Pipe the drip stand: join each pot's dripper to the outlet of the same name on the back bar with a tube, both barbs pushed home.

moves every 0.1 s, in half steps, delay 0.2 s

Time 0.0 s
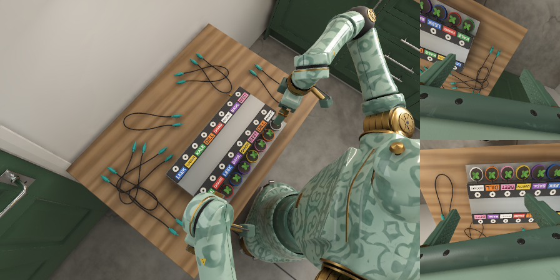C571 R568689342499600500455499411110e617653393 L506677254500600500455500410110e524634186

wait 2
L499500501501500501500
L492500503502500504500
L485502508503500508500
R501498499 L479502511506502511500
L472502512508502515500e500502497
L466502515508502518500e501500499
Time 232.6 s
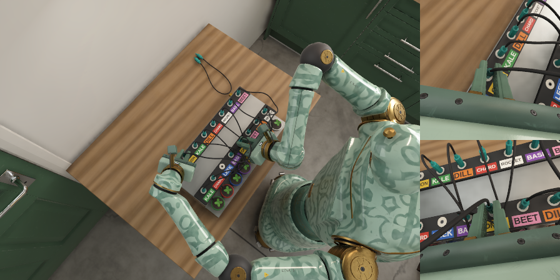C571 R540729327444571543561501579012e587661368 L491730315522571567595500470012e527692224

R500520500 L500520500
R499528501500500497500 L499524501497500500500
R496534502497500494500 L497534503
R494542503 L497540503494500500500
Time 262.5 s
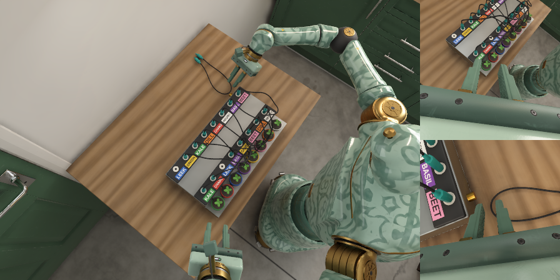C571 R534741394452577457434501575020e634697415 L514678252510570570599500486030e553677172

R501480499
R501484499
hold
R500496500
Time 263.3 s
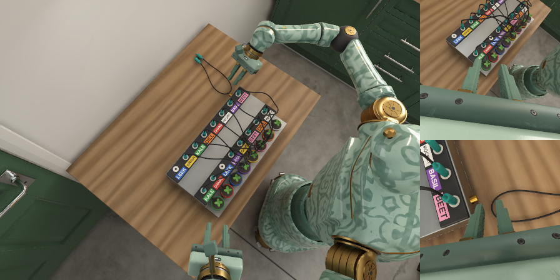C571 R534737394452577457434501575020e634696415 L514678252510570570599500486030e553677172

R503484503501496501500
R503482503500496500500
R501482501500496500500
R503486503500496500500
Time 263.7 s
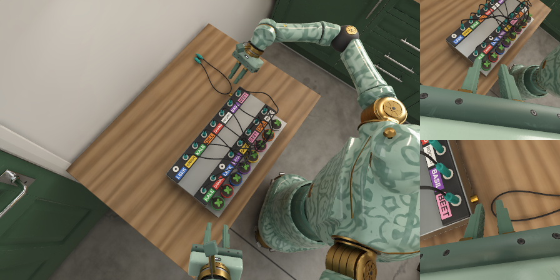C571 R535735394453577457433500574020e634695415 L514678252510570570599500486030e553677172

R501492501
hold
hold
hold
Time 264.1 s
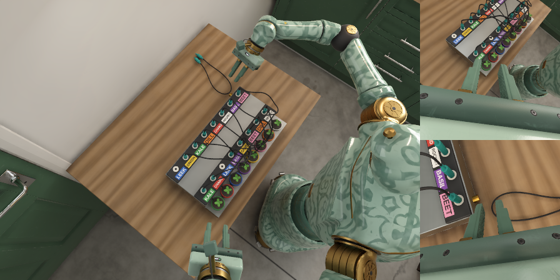C571 R535733394453577456431500573020e634694415 L514678252510570570599500486030e553677172

R501502501
R500506500500496500500
R500508500500494500500
R500510497500494500500
R501510499
R500510500
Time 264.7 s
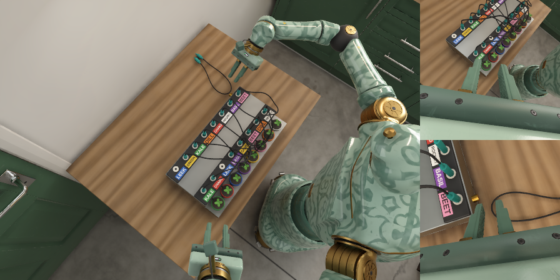C571 R535734395455577455429500571020e633695414 L514678252510570570599500486030e553677172

R500510500
R501510499
R501512499
R500510500
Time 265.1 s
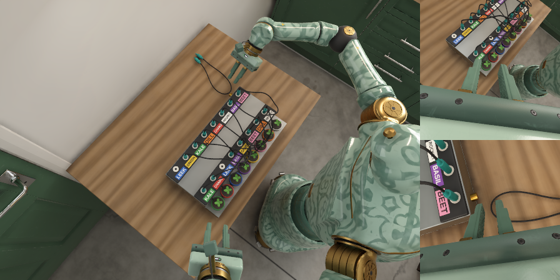C571 R535737395455577454429500570020e632696414 L514678252510570570599500486030e553677172

R500510500
R501510499
R503512500e500498500
R503512500
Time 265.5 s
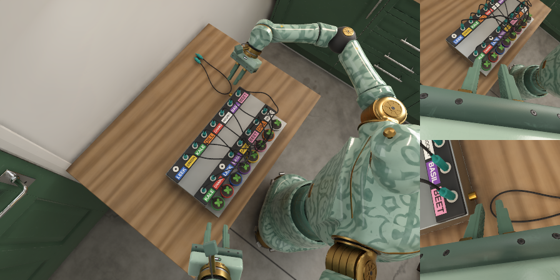C571 R535739394455577454429500570020e632697414 L514678252510570570599500486030e553677172

R500508500
hold
R500502500
R503500500499498501496
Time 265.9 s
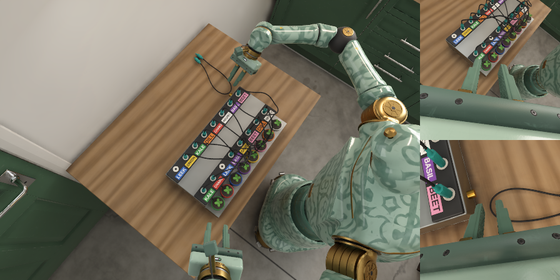C571 R535741394455577454429500570020e632697414 L514678252510570570599500486030e553677171

hold
R500498500500500500500
R500500500500500500496
R501500499500500500500
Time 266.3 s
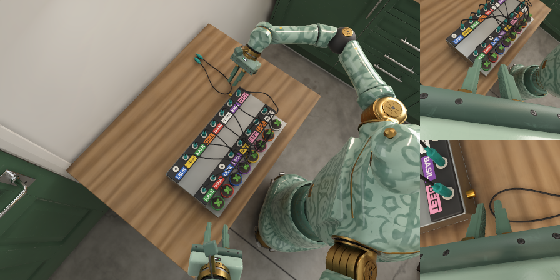C571 R535742395455576454428500570016e632697414 L514678252510570570599500486030e553677171

R501498499500500500497
hold
R500498500500500500497
hold
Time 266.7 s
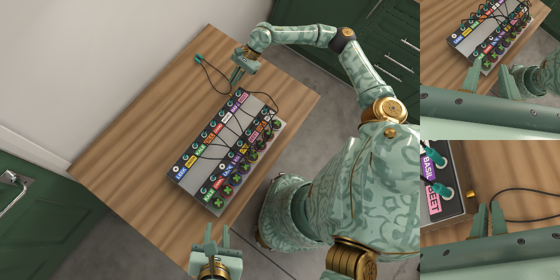C571 R535742394455576454428500570008e632697414 L514678252510570570599500486030e553677171

hold
hold
hold
R501500499500500500520
hold
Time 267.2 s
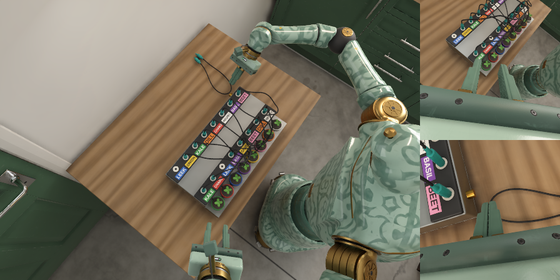C571 R535742395455576454428500570000e632697414 L514678252510570570599500486030e553677171

hold
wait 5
R503484500
R503466500500496500500
R506440500501492501500
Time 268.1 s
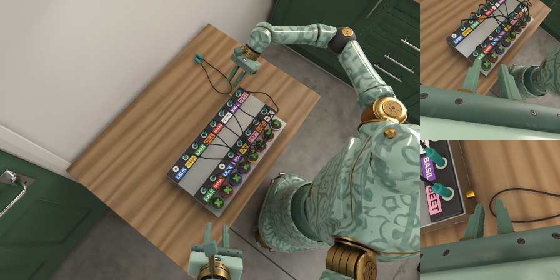C571 R535742394455576454428500570020e632697414 L514678252510570570599500486030e553677171

R507422498500490500500
R506430497500492500500
R501456496500492500500
R500500494
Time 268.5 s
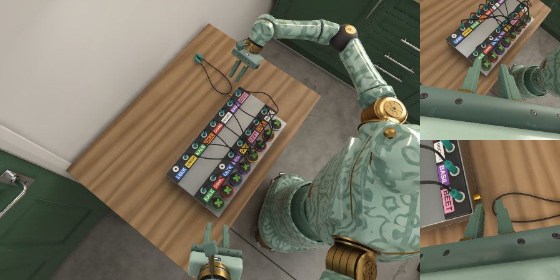C571 R536729394457576452425500566020e632691414 L514678252510570570599500486030e553677171

R498532493
R497538494
R498526496
R500512497
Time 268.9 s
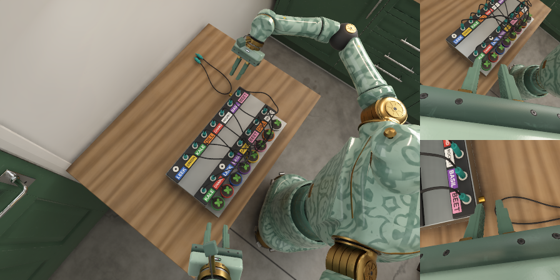C571 R535730393459577451423500564020e631693414 L514678252510570570599500486030e553677171

R501504499
R500500500
hold
hold
R506500500
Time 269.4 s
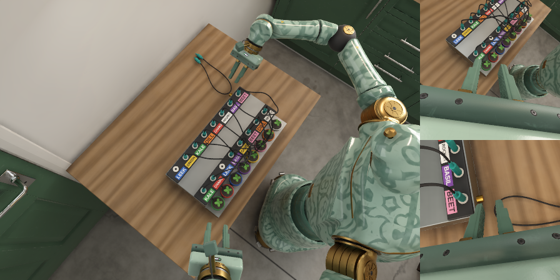C571 R535733393459576451423500564020e631694414 L514678252510570570599500486030e553677171

R508502500
R511504500
R511504500
R511504500501500499500
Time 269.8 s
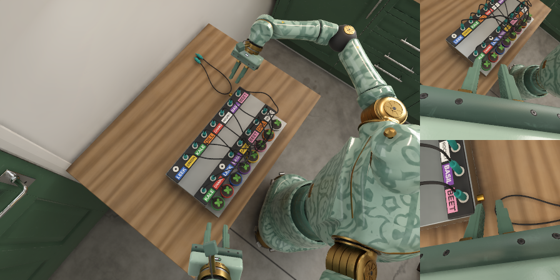C571 R536733393459576451423500564020e632694414 L514678252510570570599500486030e553677171

R510504498
R508502500
R510504501
R511504500
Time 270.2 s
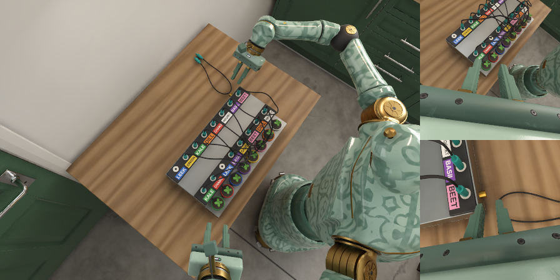C571 R538734393459577451423500564020e634694415 L514678252510570570599500486030e553677171

R511504500
R506506500
R503508500
R501510499
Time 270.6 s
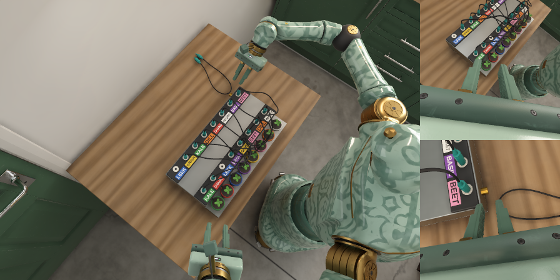C571 R540736393459577451423500564020e635695415 L514678252510570570599500486030e553677171

R501512499
R501512499
R500498500
hold
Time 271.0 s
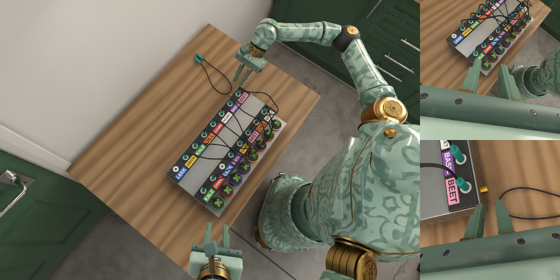C571 R540737393459577451423500564020e635696415 L514678252510570570599500486030e553677171

R500498500
hold
hold
hold
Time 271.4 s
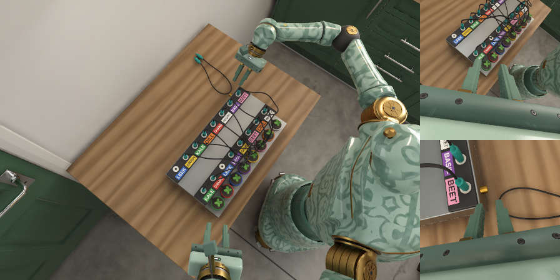C571 R540737393459577451423500564020e635695415 L514678252510570570599500486030e553677171

R500500500
R500500500500500500496
hold
R501500499500500500496
hold
R501500501500500500497
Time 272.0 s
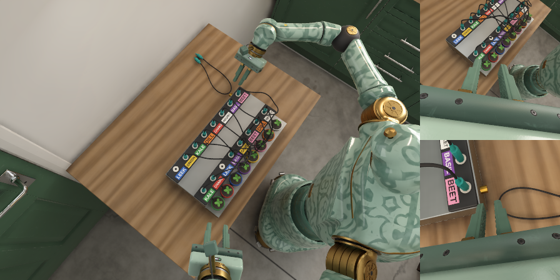C571 R540737393459577451423500564012e635695415 L514678252510570570599500486030e553677171

hold
R500500500500500500497
hold
R501498499
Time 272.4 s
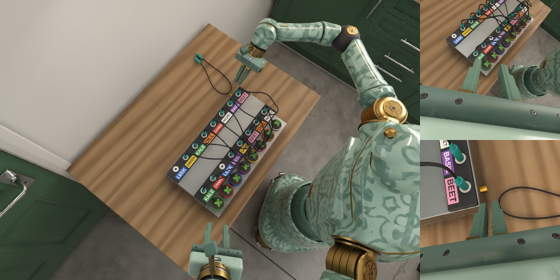C571 R540738393459577451423500564000e635696415 L514678252510570570599500486030e553677171

hold
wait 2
R500500500500500500520
hold
hold
